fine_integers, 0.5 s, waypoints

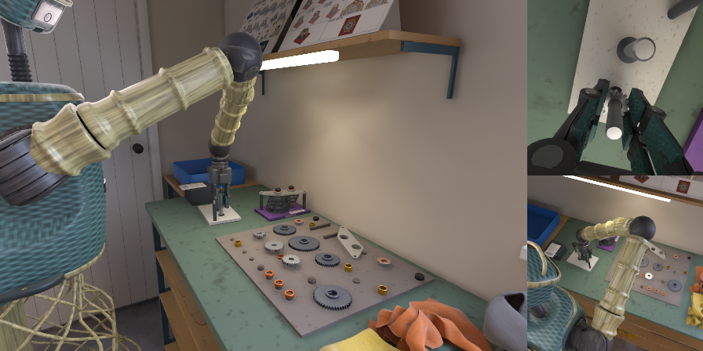R 599 164 67, -1 1 -100, 100 -3 -1, 27. Base. Camera 236 -998 499, 42 87 -26, 90 -43 0
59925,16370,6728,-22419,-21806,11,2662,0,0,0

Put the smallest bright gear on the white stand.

59905,16450,3599,-22408,-21817,-49,42,0,1,0
